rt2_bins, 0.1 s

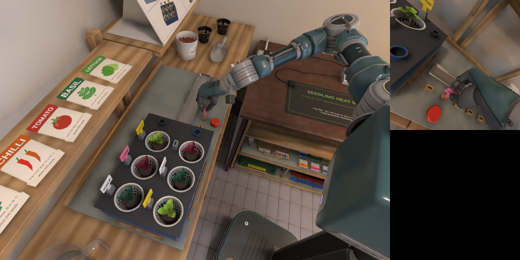R 505 -218 79, 3 0 -100, 98 20 3, 0, tips 15 40 124, 24 54 125, 6 53 125, -10 40 62, -21 39 56. Base. Camera 277 320 731, 26 -53 -81, -87 -50 5

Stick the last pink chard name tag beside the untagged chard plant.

0 128 136 139 128 128 128 255 128 128 128 128 128 128 128 128 128 128 128 127 128 128 128 128 128 128
